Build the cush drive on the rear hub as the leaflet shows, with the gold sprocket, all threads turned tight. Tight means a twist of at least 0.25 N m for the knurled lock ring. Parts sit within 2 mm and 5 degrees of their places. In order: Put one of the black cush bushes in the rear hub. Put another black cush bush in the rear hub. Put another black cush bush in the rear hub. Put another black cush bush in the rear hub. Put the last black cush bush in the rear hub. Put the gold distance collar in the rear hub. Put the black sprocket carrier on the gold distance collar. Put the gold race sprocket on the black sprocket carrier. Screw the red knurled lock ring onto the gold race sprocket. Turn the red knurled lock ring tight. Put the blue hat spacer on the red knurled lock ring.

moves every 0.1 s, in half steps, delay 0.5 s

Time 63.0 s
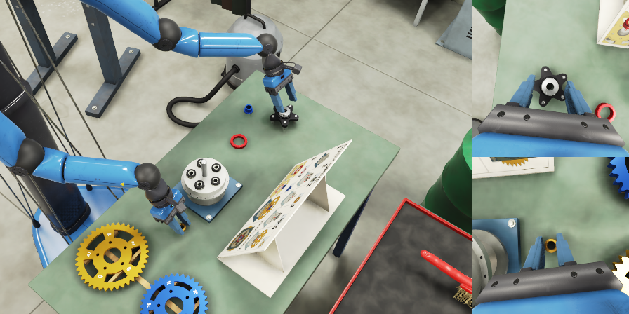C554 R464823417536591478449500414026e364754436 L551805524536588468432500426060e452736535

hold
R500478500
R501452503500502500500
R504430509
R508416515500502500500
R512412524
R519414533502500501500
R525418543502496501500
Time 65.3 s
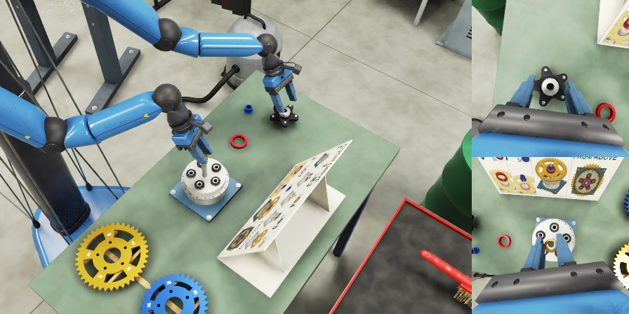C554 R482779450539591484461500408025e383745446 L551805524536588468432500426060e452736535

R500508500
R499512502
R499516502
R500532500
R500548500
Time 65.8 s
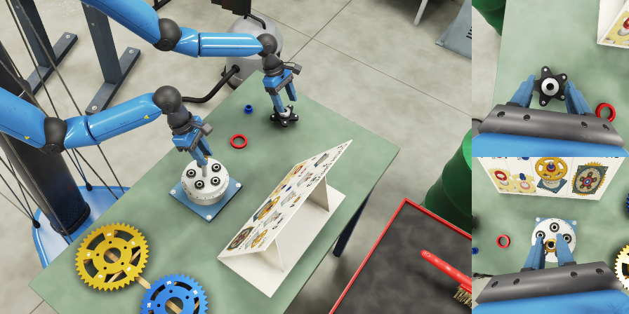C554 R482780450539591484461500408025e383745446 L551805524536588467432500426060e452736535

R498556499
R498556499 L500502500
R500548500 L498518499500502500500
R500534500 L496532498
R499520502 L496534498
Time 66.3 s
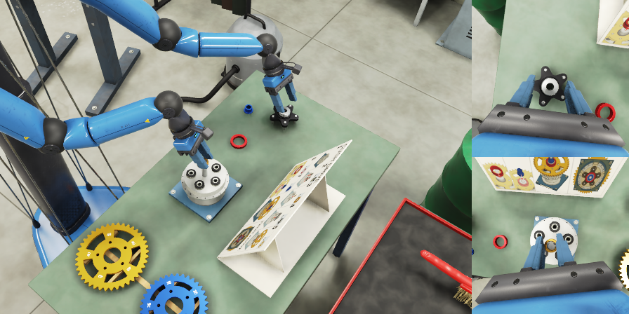C554 R482786451539591484461500408025e382746446 L550805524536588468432500426060e452736535

R497512501 L498528499498500499500
R500506500 L498514499
hold
hold
hold
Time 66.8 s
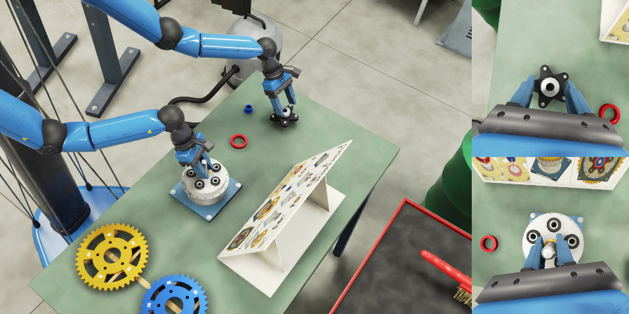C554 R482799451539591484461500408025e381746446 L550810523535588467432500427060e453735536

R498502499500500500510 L503500499500500500460
R498502499500500500506 L500500500500500500460
L500498500500500500460
L498500499500500500460
L500498500500500500460
hold
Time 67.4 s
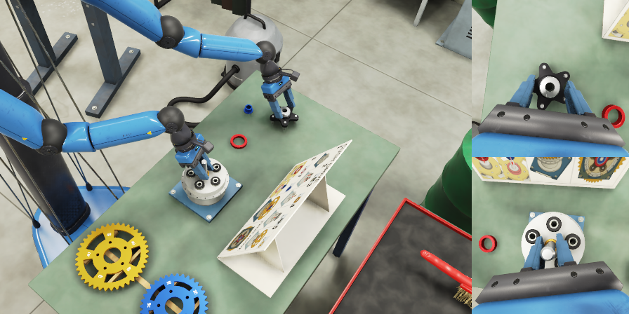C554 R482800451539590484461500408025e381746446 L550812523536587467432500427060e454734536

hold
hold
hold
hold
hold
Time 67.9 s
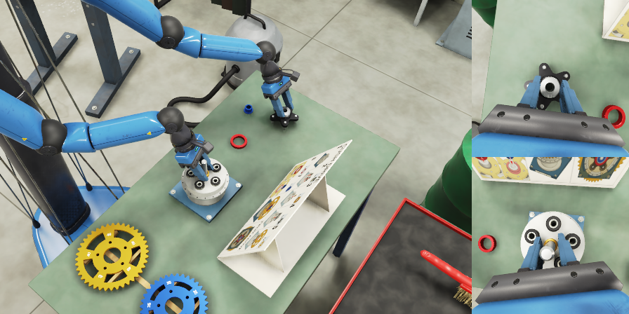C554 R482800451539591484461500408031e380747446 L550813523536587467432500427039e454734536

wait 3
R500474500 L499478497501502498500
R500448500500500500507 L497458494503504499500
R500426500502500501500 L490448485504506497500
R496418498504502502500 L481444472502508496500
R489432494 L472442455502508496500
R482454488502504501500 L465440443503510499500
R467470473502504501500 L455444431503512499500
R451480460502506501500 L451444426501510498500
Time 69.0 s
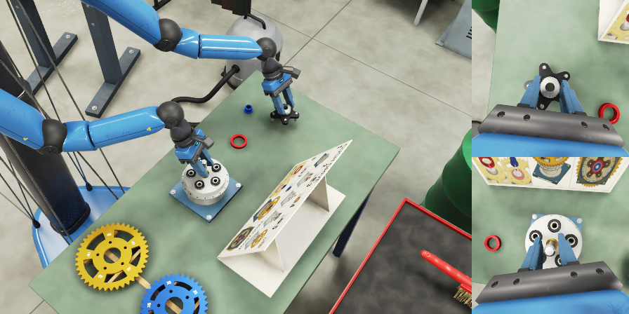C554 R483793451539591484461501408031e381746446 L550807522535588467430501428039e452736535

R434494449501508503500 L445446421498510499500
R423502441501508503500 L440448421500510500500
R415510434499508502500 L436452421500510500500
R413518433499510502500 L436454421498510499500
R414524432501510503500 L432456423498510499500
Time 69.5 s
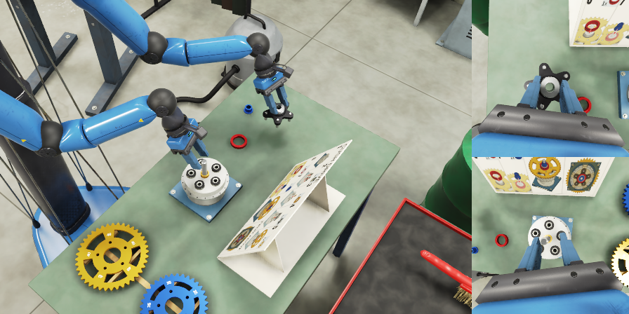C554 R477778447538591485458502409038e380747445 L540792508534588466424505435039e441744530

R414526432501510503500 L429458424499510502500
R415528434498512504500 L429460426499510502500
R415530434498514504500 L426462427497512501500
R416530433499514502500 L422466429497512501500
R415530434501516503500 L421468431499510502500
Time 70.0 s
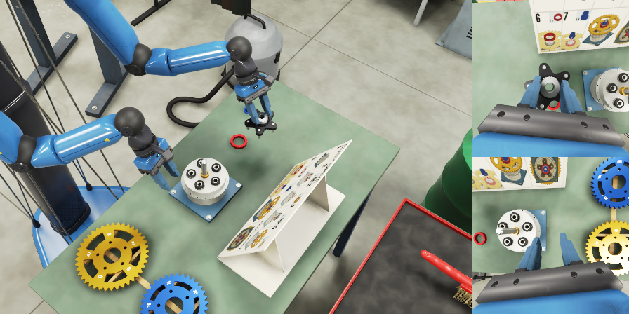C554 R456781430535592482451502413038e362755439 L524779487532587463419505442039e431750523

R415532434501518503500 L422472434499510502500
R415534434499520502500 L424480439497510501500
R417536435498522504500 L431492447496510503500
R417538435500522504500 L438502458
R418540436501524503500 L453512468496504503500
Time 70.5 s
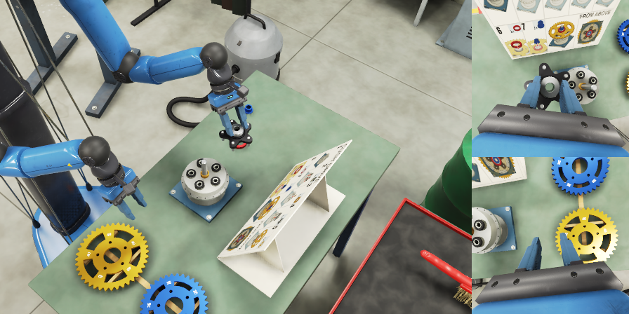C554 R433789411531593479441501419038e341759437 L503769467527588460413504450039e422753518

R424544439499524502500 L465522477
R432546448499522502500 L478532486499500502500
R446546457499518502500 L489536494499496502500
R467544473499512502500 L498524499
R484540487 L499512502
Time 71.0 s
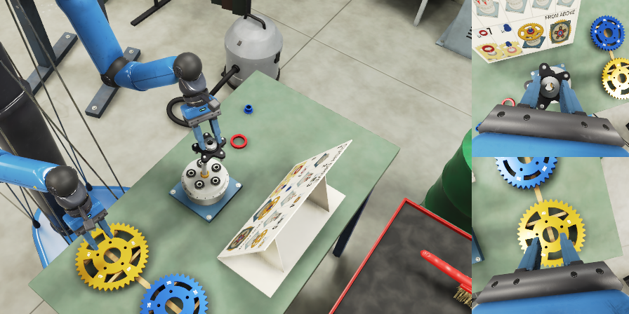C554 R409799393524594475426501432038e326758442 L485767452523587457410502456039e414755516

R494526494 L499504502
R498512499
L500498500
hold
hold
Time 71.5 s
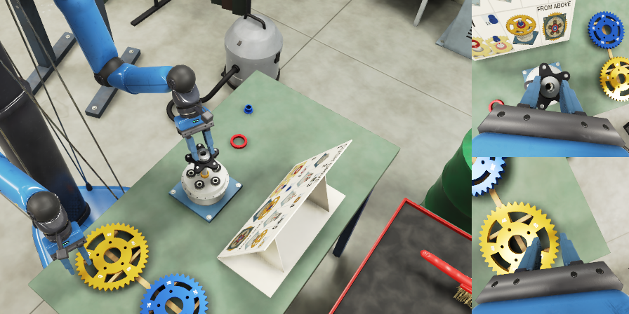C554 R395811382519594472416500445038e322757449 L481775450522587456411500455039e409756518

R500500500 L499502502
L499506502
L499510502
L499514502
L499526502
L499536502
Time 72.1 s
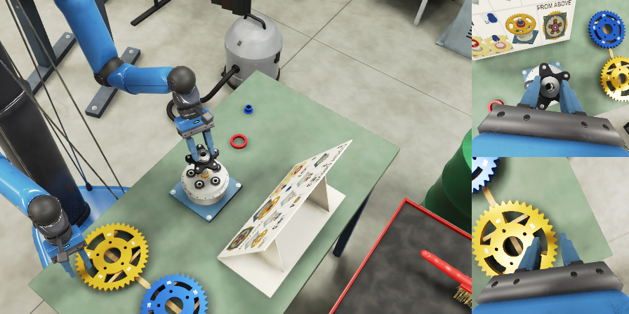C554 R395814381519594471416500445038e322757449 L481775450522587456411500455039e408757518

L499536502
L499530502
L497520501
L497516501
L499518502
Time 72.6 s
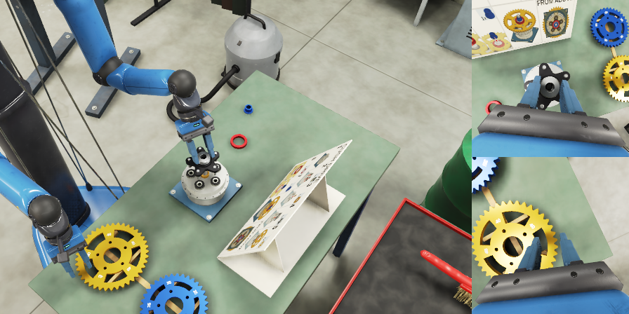C554 R395814381519594471416500445038e322757449 L481780450522587456411500455039e407757519

L499522502
L497518501
L497514501
hold
L499500502
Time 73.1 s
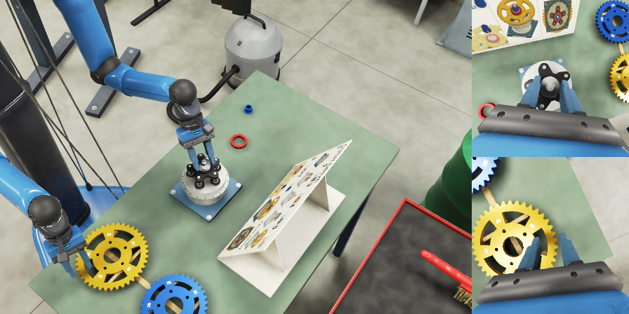C554 R395814381519594471416500445038e322757449 L481788450522587456411500455039e405757521

hold
L499500502502500501500
hold
hold
L498502499500500500511
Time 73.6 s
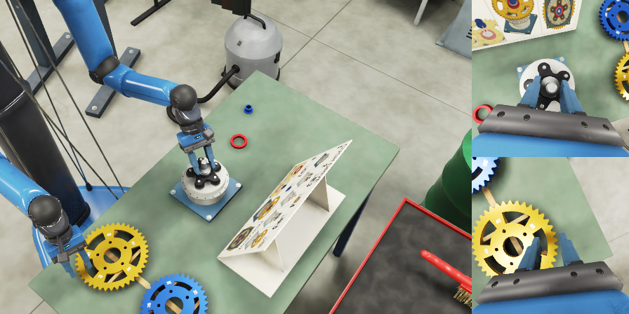C554 R395814381519594471416500445038e322757449 L481793450522587456411500455039e404758521

hold
hold
L500500500
L500494500
L500476500
L500456500500500500488
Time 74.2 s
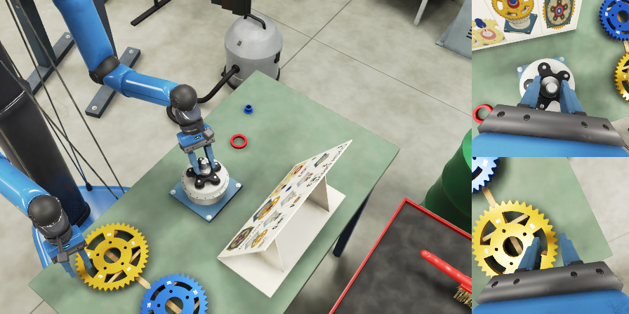C554 R395814381519594471416500445038e322757449 L481793450522587456411500455040e404758521

L498442499503502499500
L496440495503504499500
L490450485503506499500
L480468474503508499500
L468484458502510501500
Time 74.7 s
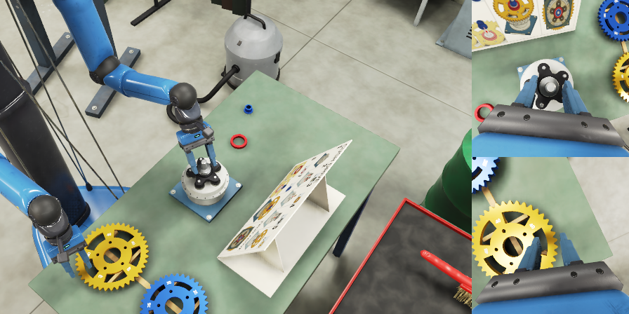C554 R395814381519594471416500445038e322757449 L481790450522587456411500455050e404758521

L458498446502512501500
L448514436502514501500
L441524428501516503500
L438532424501516503500
L438538424502516501500
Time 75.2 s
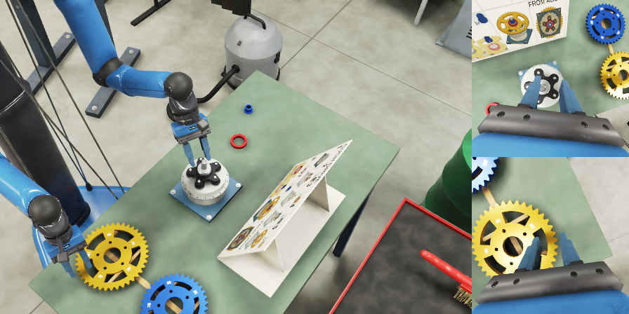C554 R395814381519594471416500445038e322757449 L477777446521588457408502460038e408757518

L440542425502516501500
L440544425501514503500
L441546428501512503500
L443548429502512501500
L445552430500512500500
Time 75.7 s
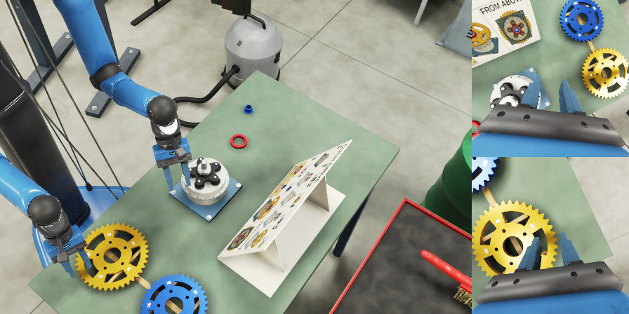C554 R395814381519594471416500445038e322757449 L462783427513589457404501473038e407756512

L447554433500510500500
L455554444502506501500
L466552457502504501500
L479550475
L491542491
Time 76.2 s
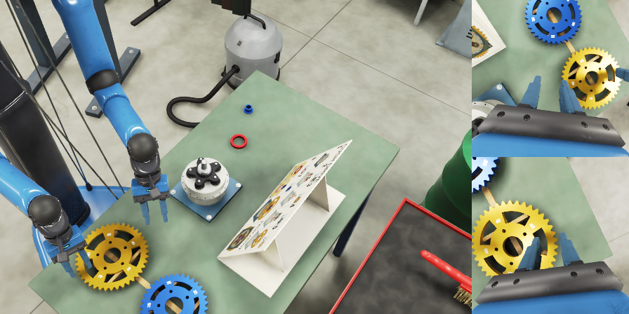C554 R395814381519594471416500445038e322757449 L446796407507590457401501485038e406754503

L496526498
L500512500
hold
hold
hold
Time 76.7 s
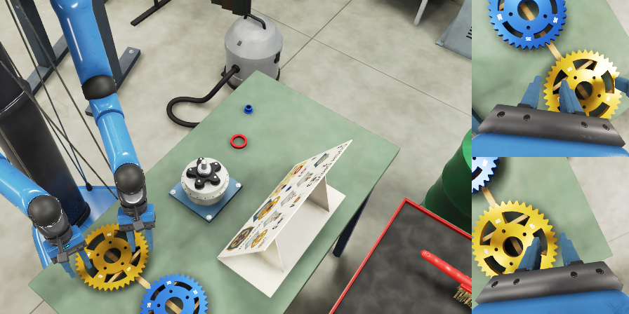C554 R395814381519594471416500445038e322757449 L437811395505591459400500490038e406750494

hold
hold
L502500501
hold
L500500500
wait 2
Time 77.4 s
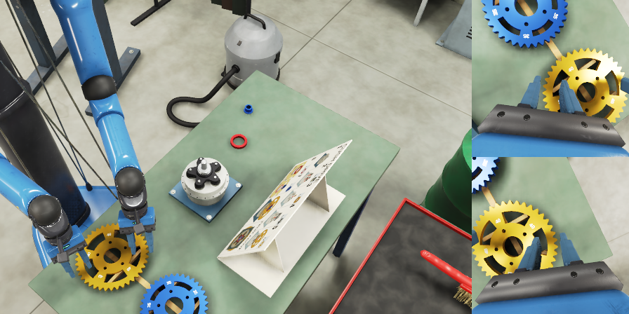C554 R395814381519594471416500445038e322757449 L437813395505591458401500490038e406750494

R500512500 L498508499
R502526501501500498500 L498518499499498502500
R502532501 L500524500
R500534500 L500524500
R500528500 L500520500
R500518500 L500514500
R499508502 L500506500
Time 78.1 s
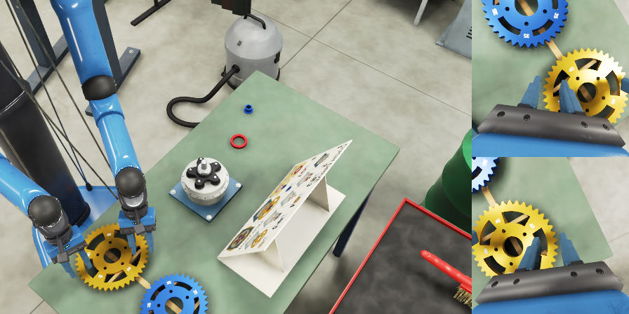C554 R395815381518594471416500445038e322757449 L437814395505591458401500490038e406750493

hold
hold
R500500500500500500462 L500500500500500500462
hold
hold
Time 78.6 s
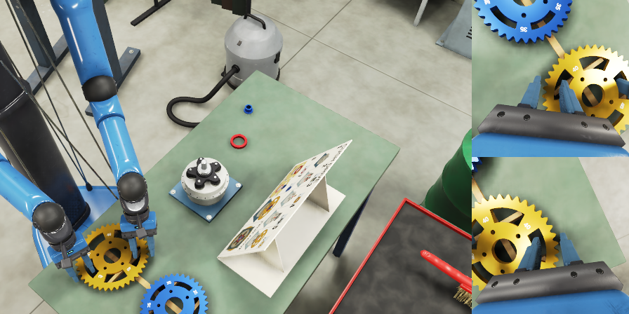C554 R395823381519594472416501445038e323757449 L437820394504591458401500489038e406749492

hold
hold
hold
hold
hold
R500480500 L502482501
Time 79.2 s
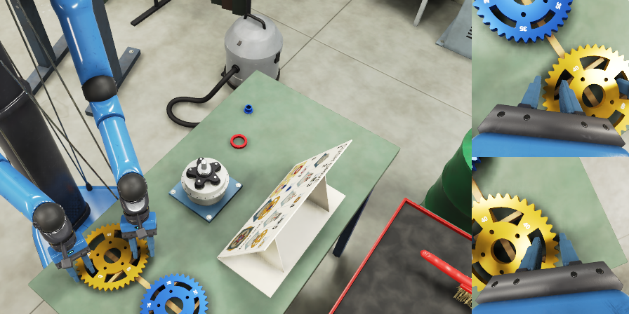C554 R395823381519594472416501445029e323757449 L437820395504591458401499489030e406749492

R502460501 L503462504
R508446506 L508446506
R513438514 L513438514
R523434521 L523434521
R532436529 L532436529
R542438536 L543440534
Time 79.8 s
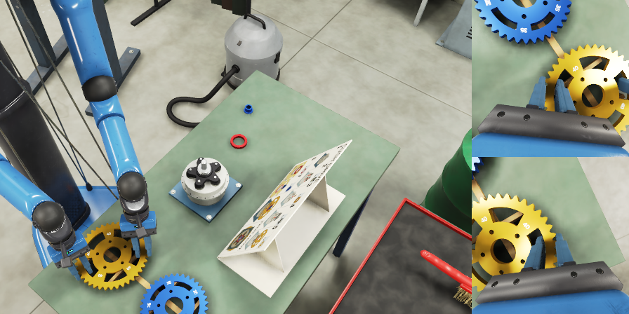C554 R395820381519594471416500445025e322757449 L437817394504591458401499489022e406750493

R551440541 L551442541
R559444547 L559444547
R563448552 L562448553
R564452554 L564452554
R565456557 L565456557
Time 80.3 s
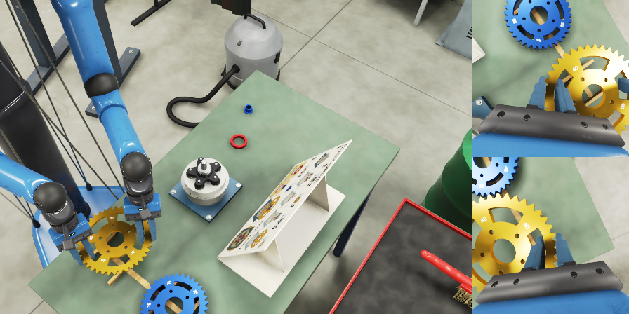C554 R401804387519594471416500445025e322758447 L443801400504590458401500489022e407751497

R567460558 L567460558
R569462557 L569464557
R569464557 L569466557
R568466559 L570468560
R570468560 L570470560
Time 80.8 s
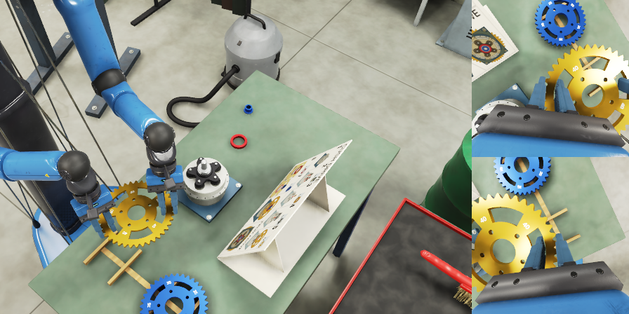C554 R417790400518594471416499445025e332759439 L459787413504590457401499489022e411752502

R570470560 L572472561
R570476560 L570478560
R570482560 L570482560
R565490557 L566490555
R558498549 L558500549
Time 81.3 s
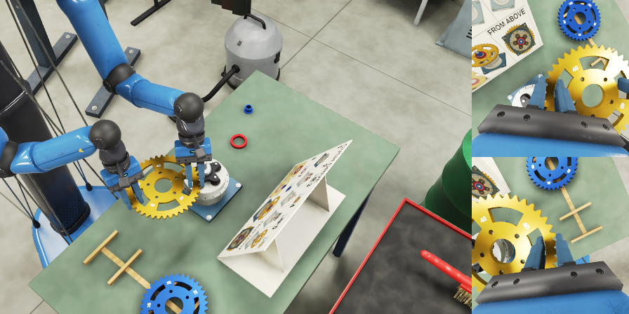C554 R436781416518594471416499445025e350758437 L478778429504590457401499489022e418751505

R545510540 L545512540
R534522529 L534522529
R520534518 L520536518
R509544509501500498500 L509546509
R503550504 L502550505
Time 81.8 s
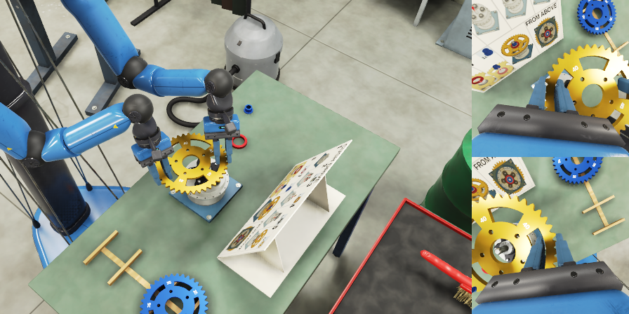C554 R455776432518594471416499445025e369752441 L496773445504590457401499489022e428748508

R500546500 L499546502
R500532500 L498532499
R500514500 L500516500
R499504502
R499500502501500498500 L499500502
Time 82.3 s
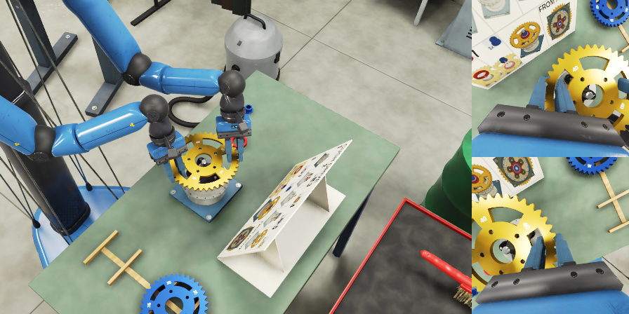C554 R462786438518594471416499445025e374750444 L503783451504590457401499489022e431748510

hold
hold
hold
hold
hold
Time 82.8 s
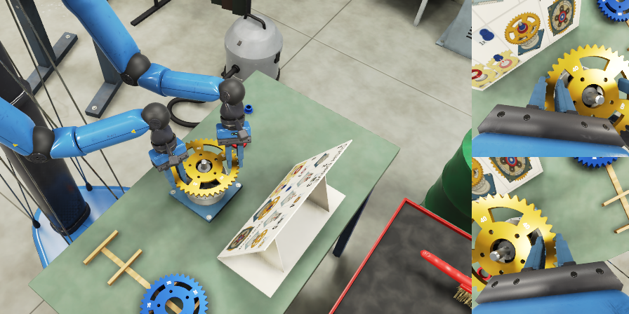C554 R462792438518594471416500445025e373751444 L503789451504590457401499489022e430748511

L497498501
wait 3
R499504502 L499506502502502501500
R501512503 L498512504
R501512503 L498514504
R499512502500500500500 L497512501
R500510500 L497510501
R500508500 L497508501
R498506499 L497508501
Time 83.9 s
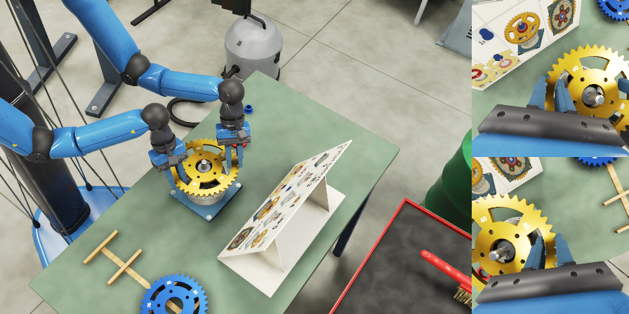C554 R461792438519594471416500445025e373751443 L503789451504590458401500489022e430748511

R498506499 L497506501
R500506500 L497506501
R500504500 L497506501
R500502500
hold
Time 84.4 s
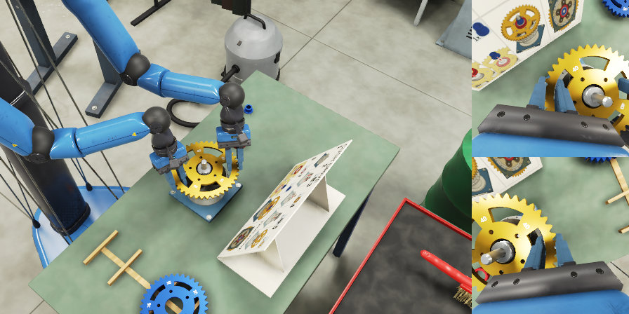C554 R462796438518594472416500445025e372751443 L503793451504591458401500489022e429749511

hold
R500498500500500500512 L497500501500502500514
hold
hold
hold
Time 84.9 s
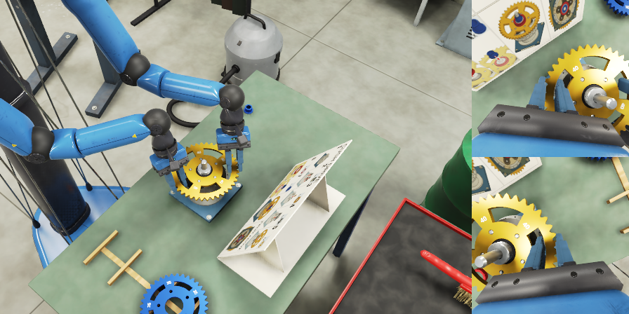C554 R462798438518594472416500445025e372751443 L503795451504591458401500489022e429749511

L500498500500500500500
hold
R499488502 L500486500
R499466502 L500466500
R495450497501502498500 L502458501494498499500
R488448493503502495500 L502466501487492500500
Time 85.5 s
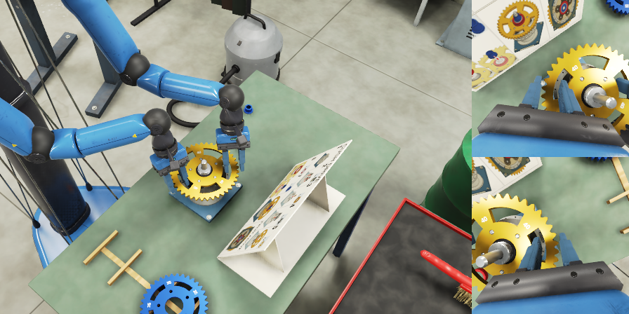C554 R462798438518594472416500445037e372751443 L503795451504591458401499490036e429749511

R474460489503502495524 L500476504484490500500
R460478481503502495500 L503478506484490500500
R444500473501500494500 L506480510484488500500
R430524465501498494500 L509482514486488501500
R421540460501498494500 L513488523490484502500
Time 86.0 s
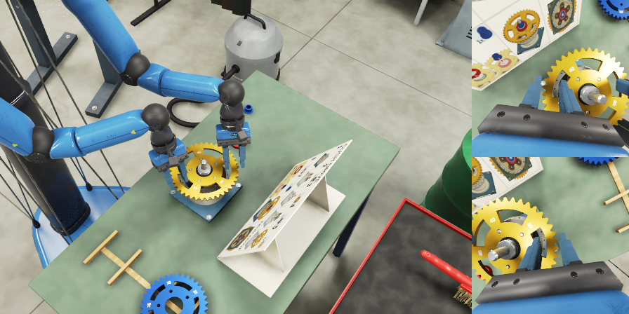C554 R461792438519594472416501446037e372751443 L503790451505590457401500489036e429749512

R418550459499498493500 L515494531494480503500
R418556459498496492500 L519504542497478505500
R418556459498496492500 L522512552505476507500
R428548464498498495500 L521522559510472510500
R446536474497500496500 L517528561510470510500
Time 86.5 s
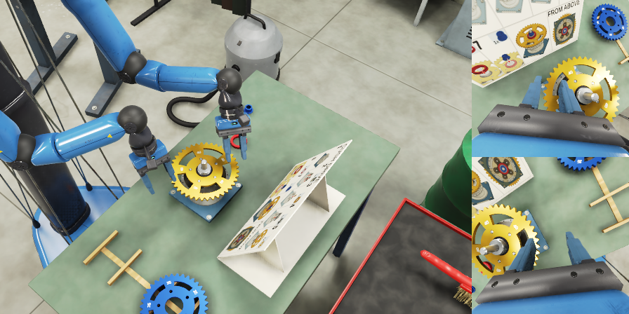C554 R449788432524593474416507446061e358756440 L505784454509583445402497479036e427751516

R467524485497500496500 L515534562510470510500
R487510495 L510538562513470509500
R498502499 L506540565513470509540
L501542566511468508500
L494546567514468508500
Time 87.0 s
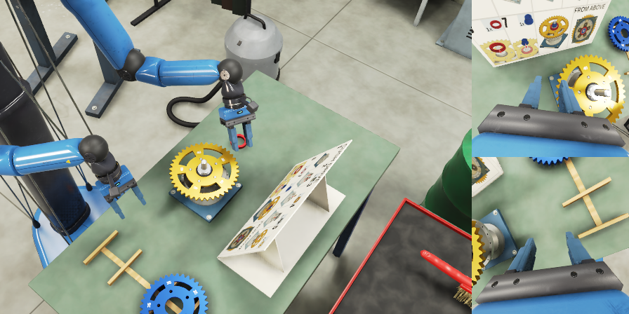C554 R427803421531591474418512444061e330759438 L510786466516584448410491457036e425752519

L488550566517468507500
L488546557521472507500
L487542545524480510500
L490534531524488515500
L493530521522492518500
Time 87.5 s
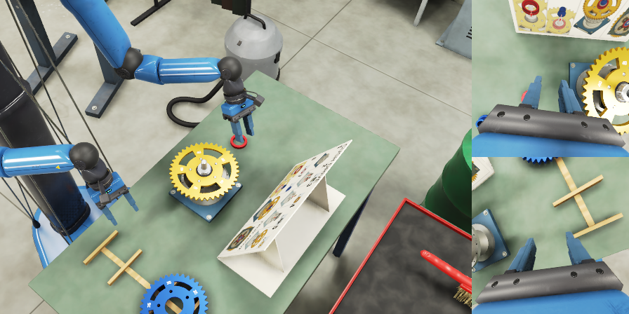C554 R423806419533591473418513444061e324758439 L512796483521590463427490432036e422753523

L495524513518494521500
L495520509514496521500
L497520505511498517500
L498522504509498514500
L499518502504498509500
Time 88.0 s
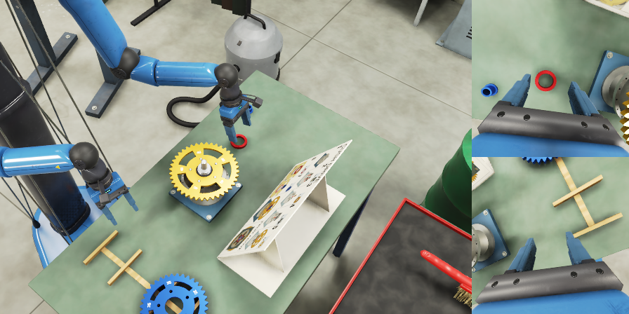C554 R423806419533591473418513444061e324758439 L509808498518597486444499417076e420754523

L500512500
hold
L500500500500500500500
hold
hold
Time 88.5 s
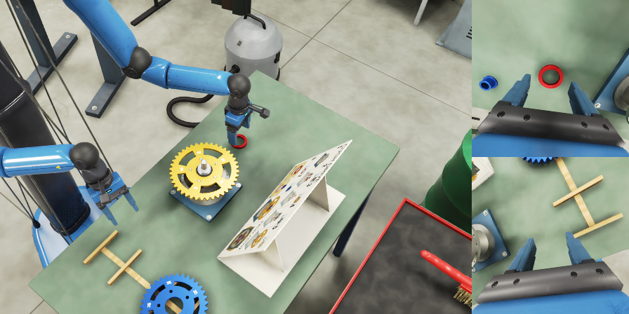C554 R423806419533591473418513444061e324758439 L508815500502600499448500415076e430750520

L499518497
L499536497
L501536498
L501526498
L500514500
hold
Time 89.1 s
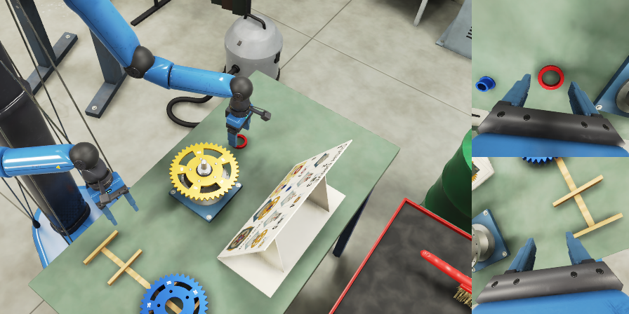C554 R423806419533591473418513444061e324758439 L508817500500600500448500415076e431749520

hold
L497500501500498500460
L498500499500498500460
L500500500500500500460
L500498500500500500460
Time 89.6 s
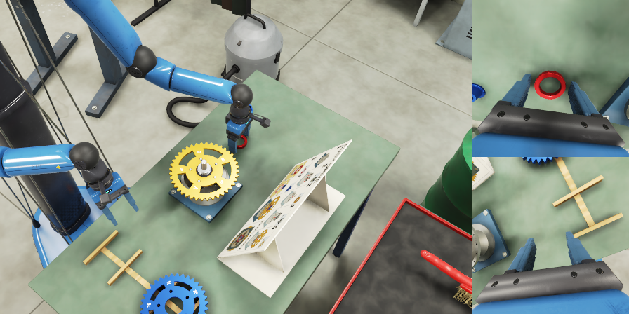C554 R423806419533591473418513444061e324758439 L508825499500600500448500415076e433748519

L500498500500500500490
L500500500500500500490
L500500500500500500490
hold
hold
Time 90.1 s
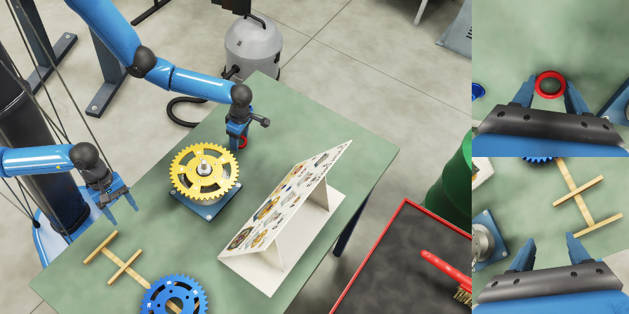C554 R423806419533591473418513444061e324758439 L508825499500600500449500414056e433748519

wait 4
L500500500
hold
hold
L500488500499500493500
L500476500497500485500
L500470500494502477500
L499466497492502468500
L497458496491502466500
L497446494492502468500
L492430485493506478500
L486420475497510489500
